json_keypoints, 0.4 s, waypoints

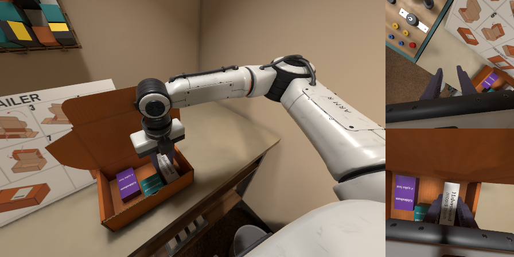R 434 -68 853, 16 1 -99, 14 -99 1, 39. L 357 286 1022, 0 1 -100, 80 -60 0, 40. Base. Camera 147 -38 1218, 71 -34 -62, -44 -90 0
{"right": {"points": [414.8, -69.6, 971.5, 429.8, -39.1, 852.7, 437.7, -97.2, 853.3]}, "left": {"points": [355.9, 284.9, 1141.9, 380.2, 267.7, 1021.9, 332.8, 303.7, 1021.9]}, "base": [0.0, 0.0, 0.000]}

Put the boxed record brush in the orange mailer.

{"right": {"points": [414.5, -70.0, 957.4, 429.1, -33.6, 838.8, 438.4, -102.6, 839.2]}, "left": {"points": [355.7, 284.7, 1142.6, 380.0, 267.5, 1022.6, 332.5, 303.6, 1022.6]}, "base": [-0.1, 0.0, 0.001]}
